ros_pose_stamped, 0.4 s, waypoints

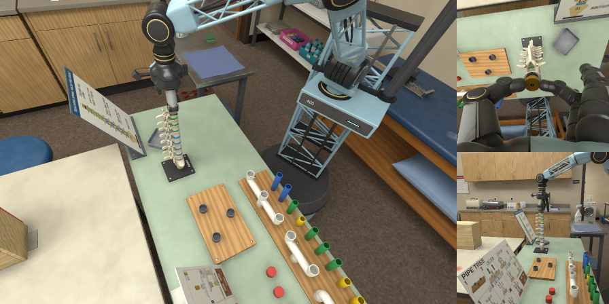R 703 -391 381, 1 0 -100, -56 -83 0, 22, tips 0 -25 157, 30 98 176, 0 21 159, -30 94 176. Base. Camera 1106 129 934, -53 -34 -78, -62 78 8
pose: {position: {x: 0.7035, y: -0.3908, z: 0.3806}, orientation: {x: -0.957, y: 0.290, z: -0.003, w: 0.000}}
gripper: {position: 0.0222}
thumb: {thumb_x: 0.0000, thumb_y: -0.0246, thumb_z: 0.1568}
index: {index_x: 0.0303, index_y: 0.0976, index_z: 0.1755}
middle: {middle_x: 0.0000, middle_y: 0.0208, middle_z: 0.1593}
ring: {ring_x: -0.0303, ring_y: 0.0944, ring_z: 0.1760}
base: {forward: 0.0000, left: 0.0000, turn_left: 0.000}

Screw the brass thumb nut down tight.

pose: {position: {x: 0.7025, y: -0.3896, z: 0.3783}, orientation: {x: -0.785, y: 0.619, z: -0.001, w: 0.000}}
gripper: {position: 0.0076}
thumb: {thumb_x: 0.0000, thumb_y: -0.0131, thumb_z: 0.1516}
index: {index_x: 0.0303, index_y: 0.0980, index_z: 0.1753}
middle: {middle_x: 0.0000, middle_y: 0.0011, middle_z: 0.1490}
ring: {ring_x: -0.0303, ring_y: 0.0941, ring_z: 0.1762}
base: {forward: 0.0001, left: 0.0000, turn_left: 0.000}
